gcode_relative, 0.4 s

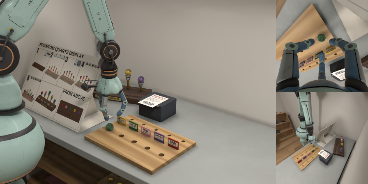R 313 -149 87, 1 0 -100, 94 34 1, 47, tips 0 -32 146, 27 15 146, -27 16 146. Base. Camera -584 -999 683, 72 58 -38, 63 -78 1

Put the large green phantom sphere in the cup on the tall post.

G91 G1 X-2.8 Y1.5 Z-12.7 A0.0 B0.0 C0.0 S47.2
